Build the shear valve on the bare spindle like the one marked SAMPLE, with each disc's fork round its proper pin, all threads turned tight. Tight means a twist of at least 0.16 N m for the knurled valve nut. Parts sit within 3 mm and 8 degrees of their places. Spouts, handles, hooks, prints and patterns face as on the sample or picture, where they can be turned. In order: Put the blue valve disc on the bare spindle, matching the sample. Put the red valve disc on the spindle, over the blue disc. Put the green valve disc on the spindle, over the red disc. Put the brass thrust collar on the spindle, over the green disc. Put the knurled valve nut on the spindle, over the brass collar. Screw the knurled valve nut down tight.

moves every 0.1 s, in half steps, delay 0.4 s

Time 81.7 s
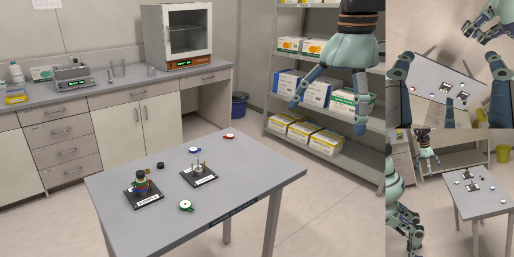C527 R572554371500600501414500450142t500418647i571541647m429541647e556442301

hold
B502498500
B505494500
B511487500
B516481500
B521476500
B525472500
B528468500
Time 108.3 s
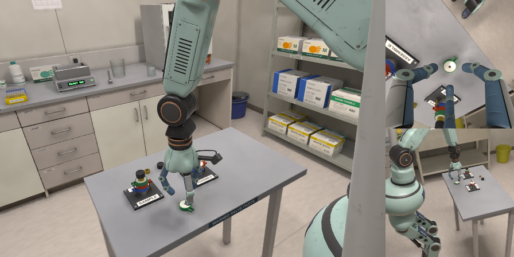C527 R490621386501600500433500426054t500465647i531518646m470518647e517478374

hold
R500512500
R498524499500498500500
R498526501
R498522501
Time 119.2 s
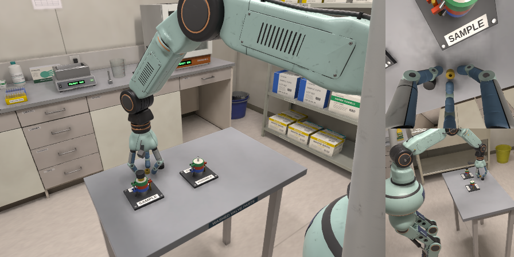C527 R457629428500600500408500539031t500476646i521512646m479512646e509509388

Rt500505500i496498500m503498500
Rt500504500i496498500m503498500
hold
Rt500504500i496498500m503498500
Rm503498500
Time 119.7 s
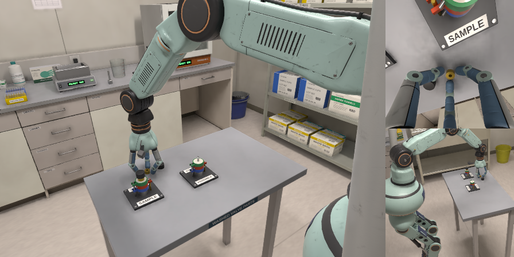C527 R457629428500600500408500539024t500481646i517510646m483510646e509509388

R500498500t500500501i499500500m503498500
R500488500t500504498i494497497m505497497
R502470501500498500500t500509495i488493493m511494494
R511448499500490500500i489493494m510495494
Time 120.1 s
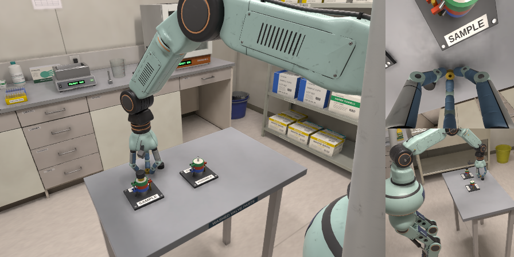C527 R457629428500600500408500539018t500484647i515509646m485509646e509509388

R522432496500480500500
R546432492500468500500
R569440491498456499500t500508496i490493494m510495495
R587450487498448499500
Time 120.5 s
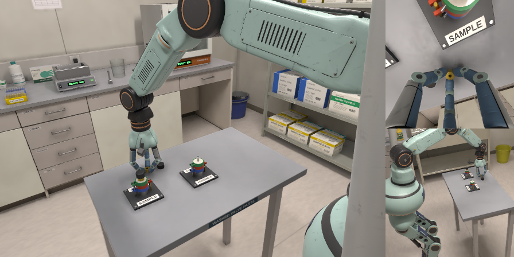C527 R457626428500600500408500539014t500486646i513508646m486508646e510507387

R597460486498446499500t500509496i488492493m512494494
R602470485501446498500t500510495i487491492m513493493
R602476485501448498500t500511494i486490491m514493492
R594486485498456499500
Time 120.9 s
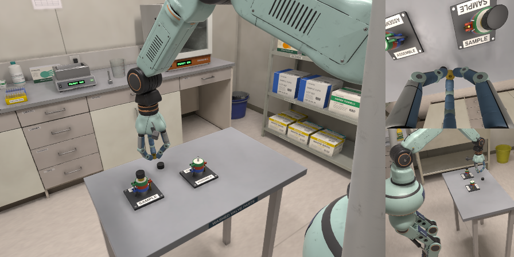C527 R469610426499600500401499511014t500486646i513508646m487507645e520486385

R580498489498468499500
R547514495499484498500t500509495i488492493m511494494
R518522497501494498500t500507497i491494495m509496496
R502518499
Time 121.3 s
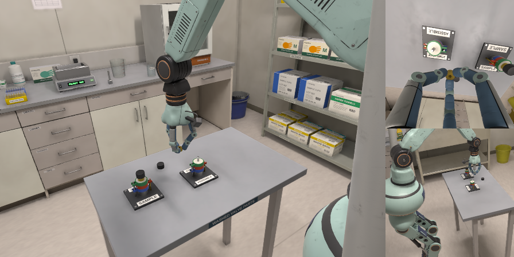C527 R491604423499600501404500471013t500486646i513508646m487507645e532473384

hold
hold
Rt500508496
hold
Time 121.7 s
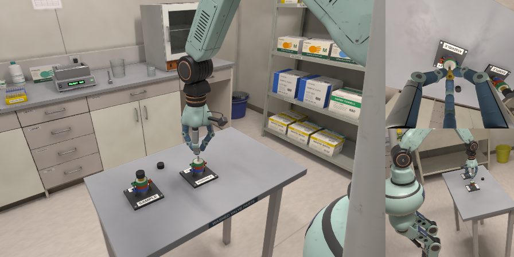C527 R500607421500600500408500461013t500486646i513508646m487508645e533473385

hold
hold
R502506501
R502510501
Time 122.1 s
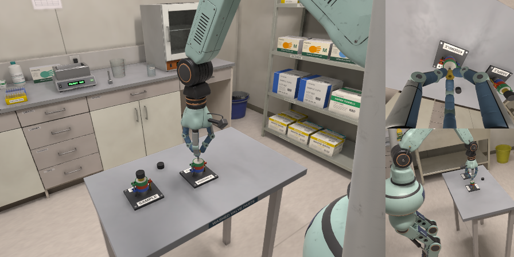C527 R500608421500600500408500461014t500486646i513508646m487508646e533473385

R502512501
R502514501
R500514500
R500514500
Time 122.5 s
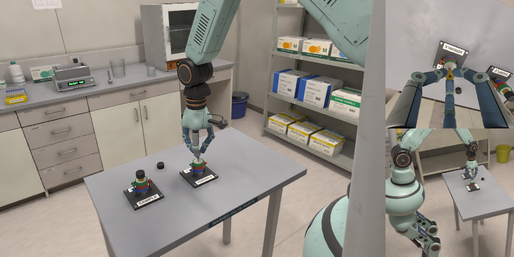C527 R500608421500600500408500461014t500486646i513508646m487508646e533473385

R500512500
R500510500
R500506500
hold
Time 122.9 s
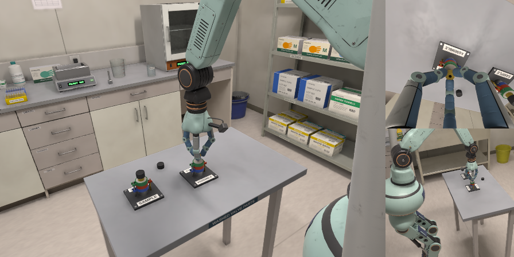C527 R500611422500600500408500461014t500486646i513508646m487508646e532475386

hold
R500506500
R500510500
hold
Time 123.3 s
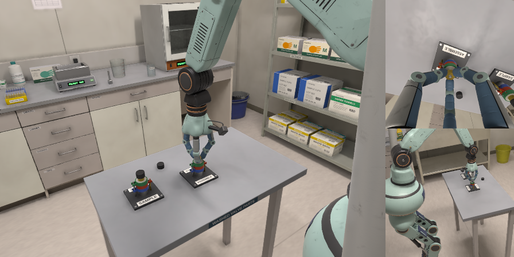C527 R501613422500600500408500461014t500486646i513508646m487508646e531477387

R500502500
Ri491493495m509495495
Rm510495494
Rt500506497i492494496m508496496
R500500500t500502499i497498499m503499499
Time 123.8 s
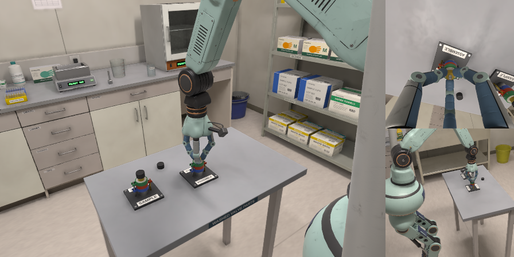C527 R501615422500600500408500461014t500486646i513508646m487508646e531478388

Rt500499500i501501500m499501500
R500500500t500497500i503502500m497502500
R500498500t500495500i505503500m496503500
R500486500t500486500i511506500m489506500
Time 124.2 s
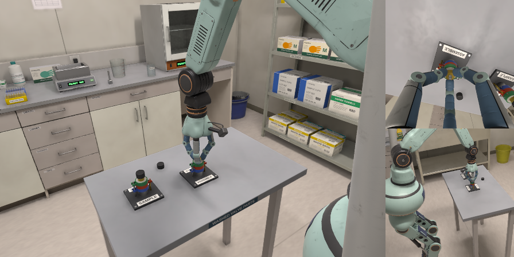C527 R501615422500600501408500461013t500486646i513508646m487508645e531478388

R498472499500498500500t500488501m491505501
R491454504500490500500i507503501
R479444509498480499500
R451458519498464499500
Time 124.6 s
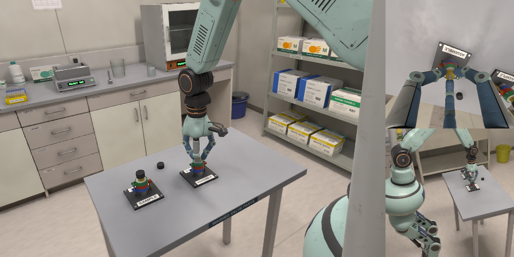C527 R501614422500600500408500461022t500482646i517510646m483510646e531477387

R425482531500448500500
R413508536500440500500
R412526538500438500500
R417542535499438502500
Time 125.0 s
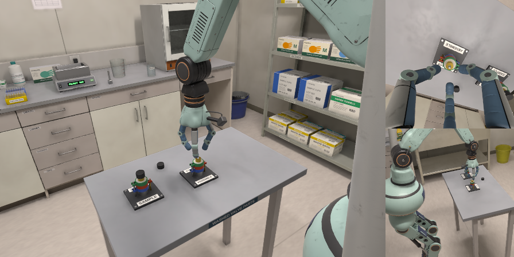C527 R497604423500600500413500451041t500471647i525514647m476514646e532473384

R427552531499440502500
R446560522501452502500
R465562513501466502500
R483548508502482501500
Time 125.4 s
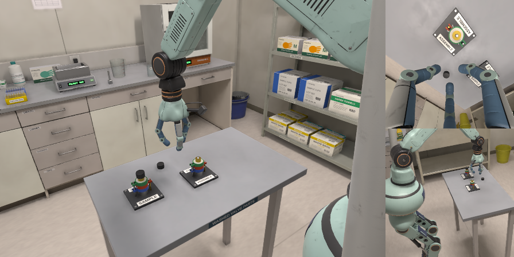C527 R478606431501600500444500417041t500471647i525514647m476514646e522486388

R495532503502494501500
R500518500
hold
hold
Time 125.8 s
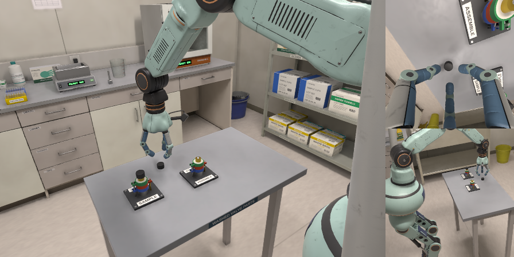C527 R468619435500600500473500404041t500471647i525514647m476514646e516500391

hold
hold
R500510500
R500520500
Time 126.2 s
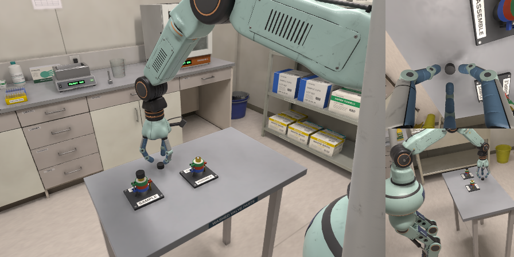C527 R467622435500600500474500403041t500471647i525514647m476514646e516502391

R498524499
R498520499
R500520500
R500516500
R500508500
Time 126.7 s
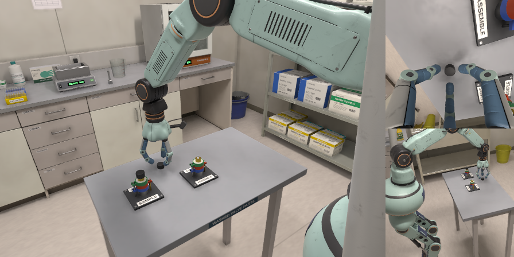C527 R468624435500600500474500403041t500471647i525514647m476514646e515503392

hold
hold
R500502500t500512500i489494500m510494500
Rt500505498i494497498m505497498
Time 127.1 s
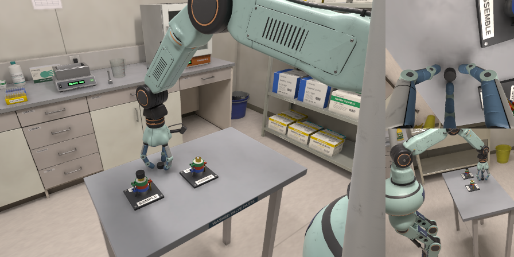C527 R467629435500600500474500403041t500471647i525514647m476514646e514507392

R500502500t500504500i496498500m503498500
Rt500505500i495498500m504498500
Rt500503501i497499501m502499501
Rt500505500i496498500m503498500
Rt500503498i495497498m504498498
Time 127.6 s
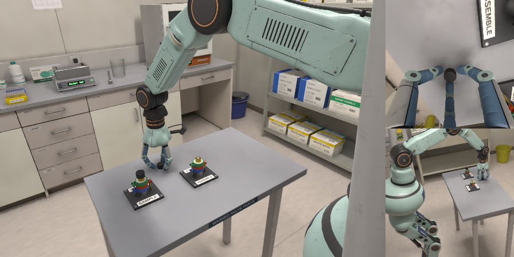C527 R467629435500600500474500403027t500478646i519510646m481511646e514507392

R500500500t500510495i488493493m512493494
R500488500t500515492i480489488m519489489
R502474501500498500500t500516492i479488487m520488488
R512456495500490500500i480489488
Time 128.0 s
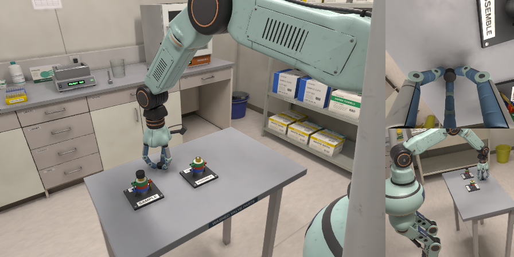C527 R467629435500600500474500403023t500481647i517510647m483510647e514507392

R526440491498482499500
R544434483498466499500
R559436475500452500500
R571438470500446500500
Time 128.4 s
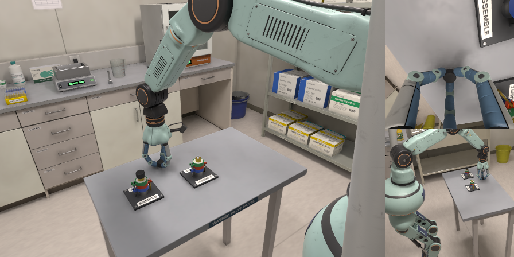C527 R468625435500600500476500403018t500483645i514508645m484509646e516502391

R578440468498444499500
R580446467498444499500
R580458469498446499500
R566488473498456499500
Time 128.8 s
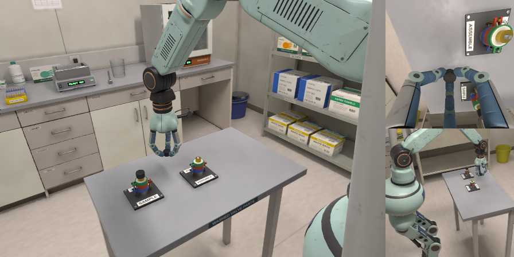C527 R478611430500600501504501400018t500483645i514508645m484509646e524484388

R550518479499470498500
R526532489499484498500
R507528498
R502518501
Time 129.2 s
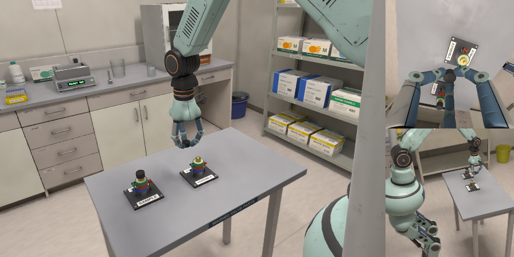C527 R495601424499600500544501410018t500483645i514508645m484509646e534471383

hold
R500500500
hold
hold
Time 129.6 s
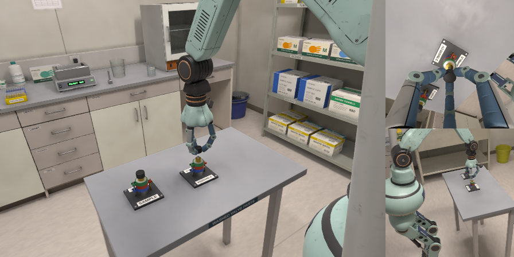C527 R500607421500600500553500415018t500483645i514508645m484509646e533473385

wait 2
R500508500
R499514502
R499514502
R500512500
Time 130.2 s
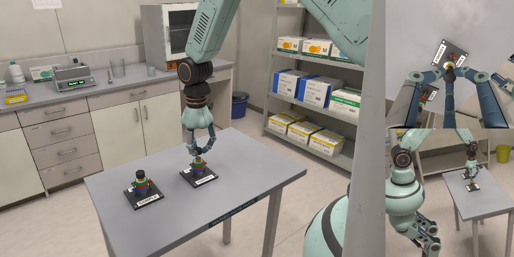C527 R500607421500600500553500415018t500483645i514508645m484509646e533473385

R498510499t500514493i481489489m520489488
R498510499
R500506500
hold
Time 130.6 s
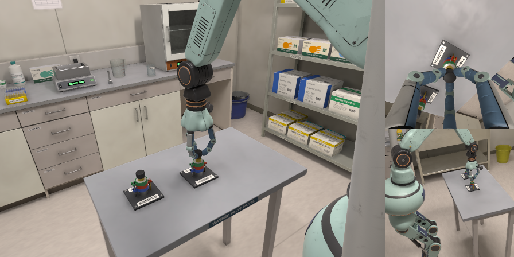C527 R500610422500600500552499415018t500483645i514508645m484509646e532475386

hold
R500502500500508500500
R498504499500520500500
R498504499502556501500
R498504499502592501500
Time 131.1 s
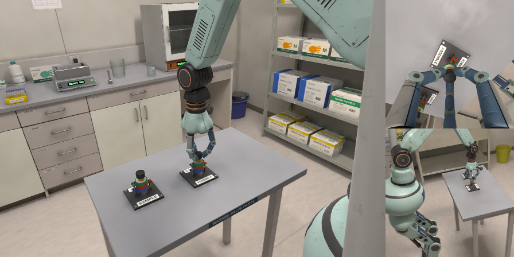C527 R500611422500600500552500415018t500483645i515508646m485509645e532476387

R498504499500608500500
R498504499500610500500
R498504501500610500500i479491488m518488489
R498502501500610500500
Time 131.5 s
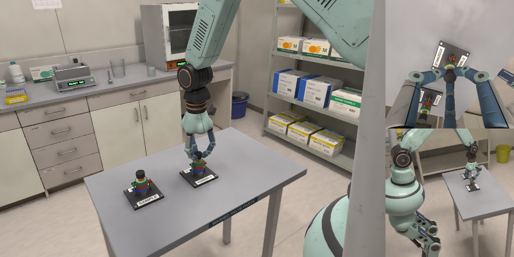C527 R500611422500600500525500403018t500483645i515508646m486510645e532476387

R498502499500612500500
R498504499500612500500
R498504501501612498500
R498502501501610498500
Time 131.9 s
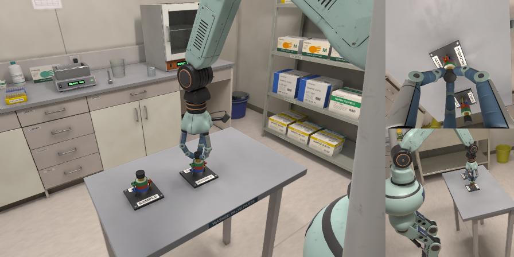C527 R500611422500600500446500416018t500483645i516507646m486509645e532476387

R498502501500612500500
R499502502502612501500
R499502502502614501500i479492488m517488489
R498502499500612500500
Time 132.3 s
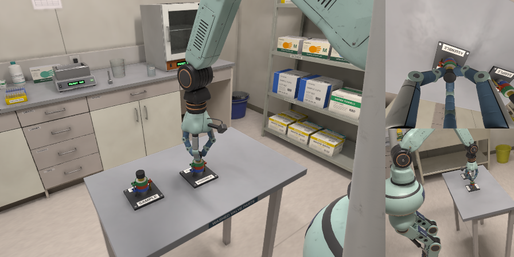C527 R500611421500600500404500473018t500483645i515507646m486509645e532476387

R498502501500610500500
R499502502500610500500
R499502502500610500500
R500502500501610498500
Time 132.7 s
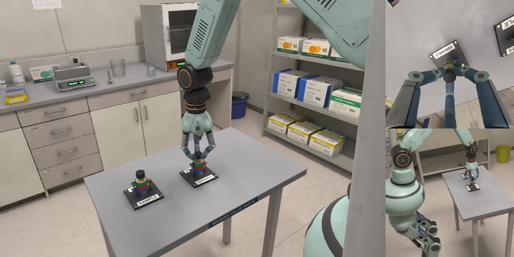C527 R500611421500600500422500563018t500483646i515508645m485508645e532476387

R500502500502610499500
R500502500502610501500
R500502500500610500500t500515493i481491490m519489489
R500502500500610500500
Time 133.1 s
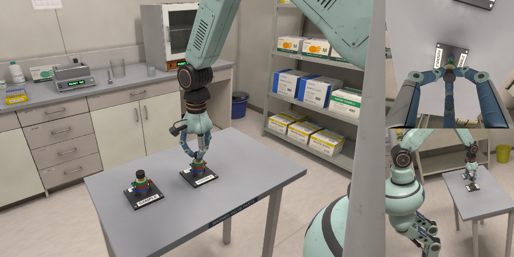C527 R500611422500600500494500600018t500483646i514508645m484508645e532476387

R500502500501610498500
R500502500501610498500
R500502500500610500500
R500502500502608501500
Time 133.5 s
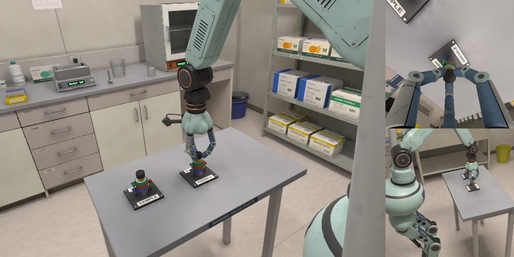C527 R500611422500600500562500578018t500483645i514509645m484508645e532476387

R500502500501612498500
R498502499501604498500
R498502499500564500500
Ri481489488m519488488
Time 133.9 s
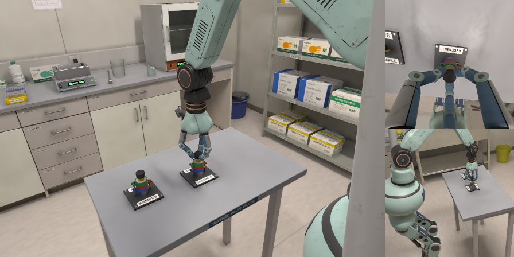C527 R500611422500600500600500497018t500483645i514509645m484509645e532476387

hold
hold
R498502499500494500500t500507497i489495495m510494495
R498502499500490500500t500501500i499500500m501500500
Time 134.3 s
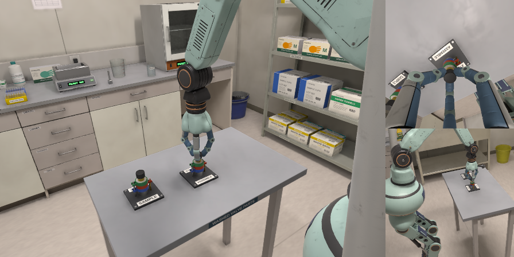C527 R500611422500600500580500440018t500484645i515509646m485509645e532476387

R498502499500492500500t500498500i502501500m498501500
R500502500500488500500t500496500i503502500m497502500
R500502500500450500500t500493500i506503500m494503500
R500502500500410500500t500492500i507503500m493504500
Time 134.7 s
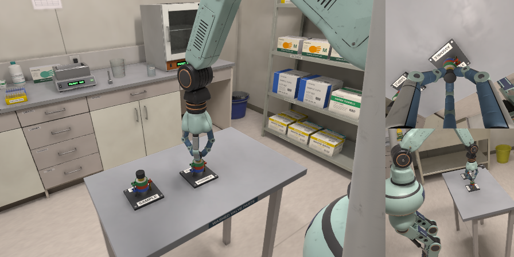C527 R500611422500600500581500442019t500483646i515509646m484509645e532476387

R500500500500392500500t500495501i505502501m496502501
R500500500499390502500
R500500500498390501500t500499501
R500500500498390499500
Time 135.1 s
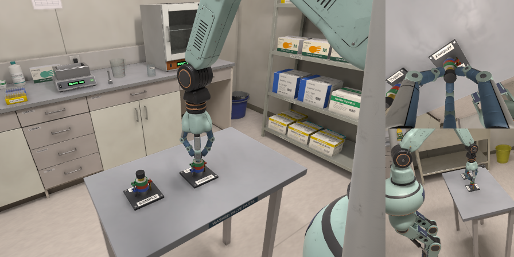C527 R500612422500600500590500457026t500479646i518511646m481511646e532476387

R500500500500390500500
R500500500499390502500
R500500500499390502500
R500500500500390500500
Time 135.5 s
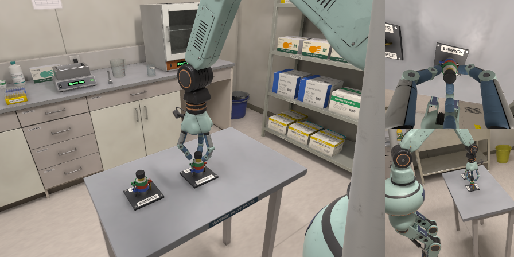C527 R500612422500600500588500547037t500474647i523513647m477513647e532476387

R500500500500392500500
R500500500498390499500
R500500500498390499500
R500500500499388502500
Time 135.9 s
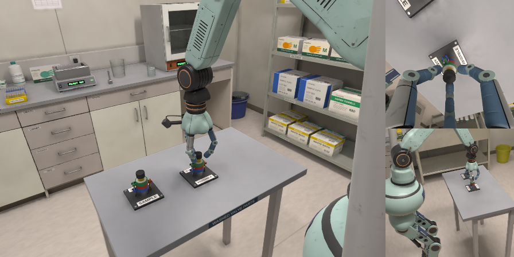C527 R500612422500600500525500597037t500474647i523513647m477513647e532476387

R500500500499390502500
R500500500500390500500
R500500500500388500500
R500500500500390500500
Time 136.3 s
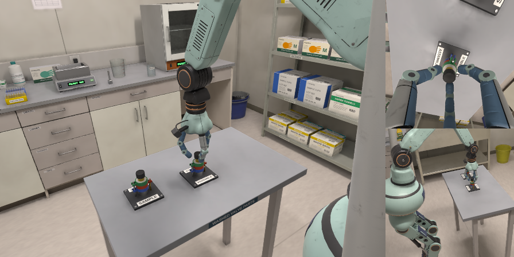C527 R500612422500600500445500583037t500474647i523513647m477513647e532476387

R500500500500390500500
R500500500498390499500
R500500500498388499500
R500500500500390500500
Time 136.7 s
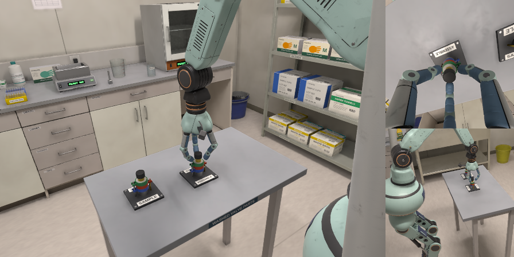C527 R500612422500600500401500515037t500474647i523513647m477513647e532476387

R500500500499390502500
R500500500499390502500
R500500500500390500500
R500500500500390500500
